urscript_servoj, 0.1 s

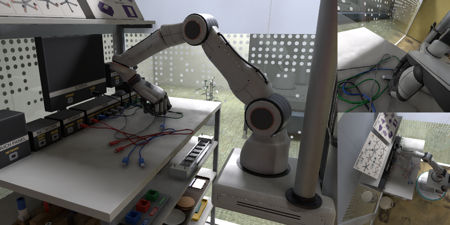R joints 12 39 77 -63 116 130, 573 -237 9, 6 -25 -97, -99 -17 -2, 5, tips 24 48 155, 25 86 157, 9 61 105, -14 57 94, -31 55 84. Torso joints 442. Base. Camera 2 884 415, 39 -87 -30, -91 -41 -1
servoj([0.2063, 0.6730, 1.3521, -1.0920, 2.0204, 2.2631])
rq_move(246)
set_thumb([0.024, 0.048, 0.155])
set_index([0.025, 0.086, 0.157])
set_middle([0.009, 0.061, 0.105])
set_ring([-0.014, 0.057, 0.094])
set_little([-0.031, 0.055, 0.084])
set_torso([0.442])
set_base([0.000, 0.000, 0.0000])

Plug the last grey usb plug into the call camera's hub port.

servoj([0.1649, 0.6187, 1.4586, -1.1143, 1.9063, 2.2846])
rq_move(253)
set_thumb([0.025, 0.051, 0.153])
set_index([0.027, 0.079, 0.154])
set_middle([0.009, 0.062, 0.102])
set_ring([-0.014, 0.057, 0.091])
set_little([-0.030, 0.056, 0.082])
set_base([0.000, 0.000, 0.0001])
